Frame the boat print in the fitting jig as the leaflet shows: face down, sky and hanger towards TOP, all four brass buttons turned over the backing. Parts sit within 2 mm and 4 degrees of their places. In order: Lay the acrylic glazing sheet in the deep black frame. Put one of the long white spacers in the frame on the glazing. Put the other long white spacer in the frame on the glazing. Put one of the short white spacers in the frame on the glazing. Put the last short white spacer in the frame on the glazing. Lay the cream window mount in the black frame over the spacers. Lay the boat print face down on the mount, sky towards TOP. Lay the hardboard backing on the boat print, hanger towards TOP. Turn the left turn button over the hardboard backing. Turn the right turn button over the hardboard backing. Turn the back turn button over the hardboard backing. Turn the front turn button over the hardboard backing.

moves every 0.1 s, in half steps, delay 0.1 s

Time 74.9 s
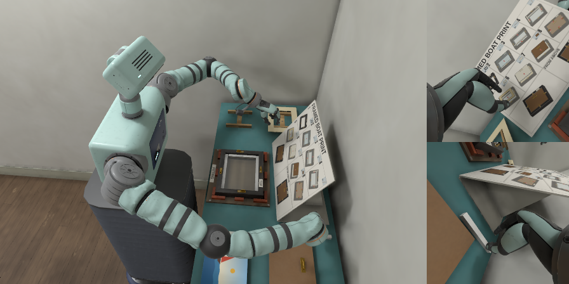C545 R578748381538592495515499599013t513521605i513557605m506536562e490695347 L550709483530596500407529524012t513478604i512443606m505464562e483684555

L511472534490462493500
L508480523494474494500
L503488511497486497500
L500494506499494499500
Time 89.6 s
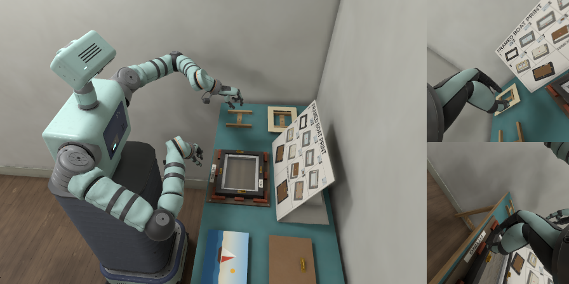C545 R474735455538592495513500599012t513522605i513557606m505536562e448699362 L514703505534594502406534492012t513478604i512443606m505464562e443683568

hold
hold
hold
hold
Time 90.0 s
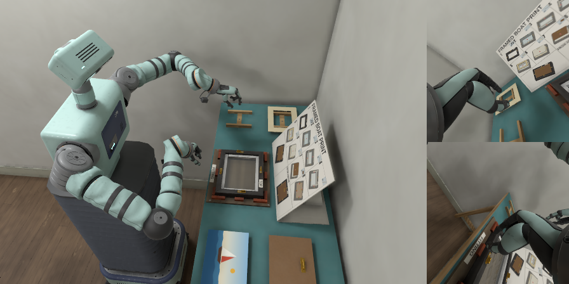C545 R472734456539592495513500599012t513522605i513557606m505536562e447699362 L512702505534594502406534492012t513478604i512443606m505464562e443683569

Li500499500
Lt500506501i501492501m500499507
Lt500517502i501482501m499494523
Lt500526500i503474500m498472539
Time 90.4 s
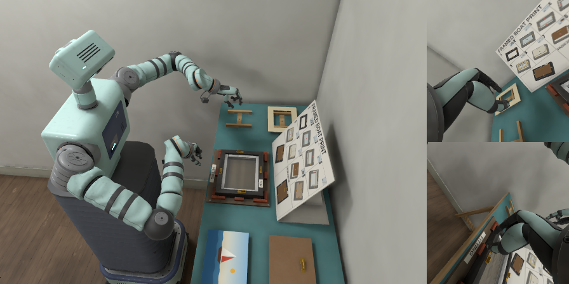C545 R472734455539592495513500599012t513522605i513557606m505536562e448699362 L512702505534594502406534492014t512479605i513442606m505464563e443683569

Lt500527498i506476498m498456535
Li505484497m501454521
Li505493498m502471505
Lm502484500
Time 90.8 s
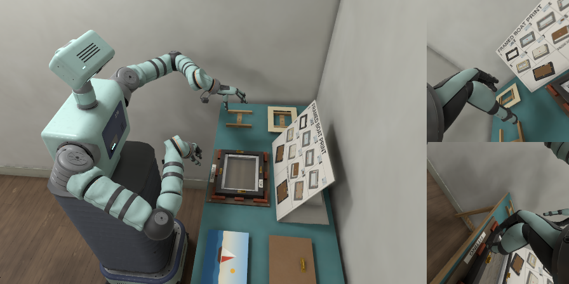C545 R473734455539592495513500599012t513522605i513557606m505536562e448699362 L513703505534594502406534492075t512507604i518414605m503426605e443683569

hold
hold
hold
hold
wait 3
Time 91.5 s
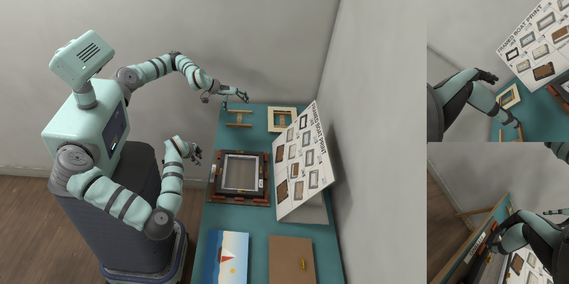C545 R472734455539592495513500599012t513522605i513557606m505536562e448699362 L512702505534594502406534492081t512510603i520411604m505410605e443683569

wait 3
Le503536489
Le503564480
Le503574475
Le503574469
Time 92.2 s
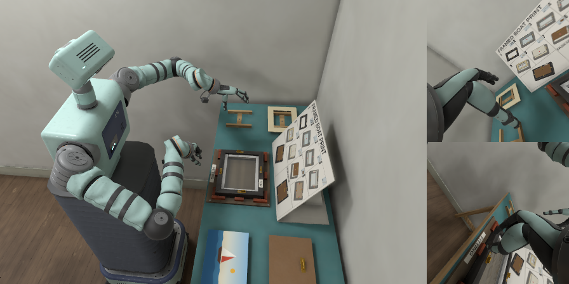C545 R472734455539592495513500599012t513522605i513557606m505536562e447699362 L512702505534594502406534492081t512510603i520411604m505410605e443689567

Le502550476
hold
hold
hold
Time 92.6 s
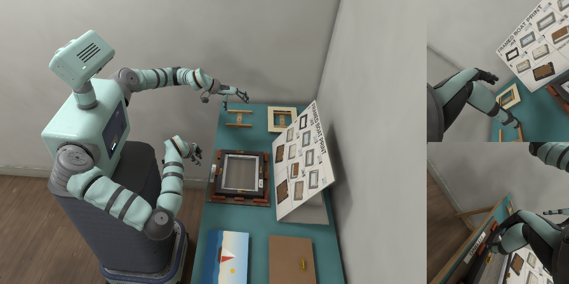C545 R472734455539592495513500599012t513522605i513557606m505536562e448699362 L512702505534594502406534492081t512510603i520411604m505410605e443700563

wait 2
R499498496500502500500 L500498500t500498501i500502501m500501500
R500496486504510501500 L504506507500502497500t500490501i500509501m500506500
R505494473508520503500 L514516517500502494500t500484501i500514501m500512500
R510496456511534506500 L526530527500504492500t500488501i500512500m500512500
